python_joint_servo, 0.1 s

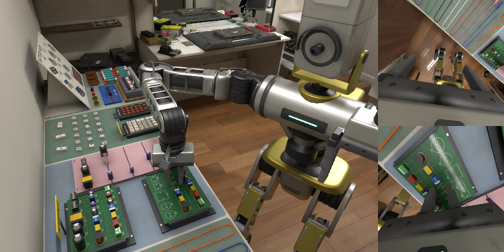R joints 92 65 -89 126 -88 91 17, 350 -239 59, 0 0 -100, 70 -71 0, 25. L joints 154 37 -121 96 139 -99 50, 361 180 327, 0 0 -100, 0 -100 0, 110. Torso joints 332. Base. Camera 742 162 639, -62 -54 -57, -66 75 0
right.servo_j([1.608, 1.131, -1.562, 2.204, -1.533, 1.594, 0.296])
right.gripper.move(0.025)
left.servo_j([2.689, 0.640, -2.104, 1.676, 2.426, -1.733, 0.865])
left.gripper.move(0.110)
torso.move(0.332)
base.move(0.000, 0.000, 0.000)

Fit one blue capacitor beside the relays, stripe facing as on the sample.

right.servo_j([1.607, 1.234, -1.539, 2.224, -1.523, 1.614, 0.646])
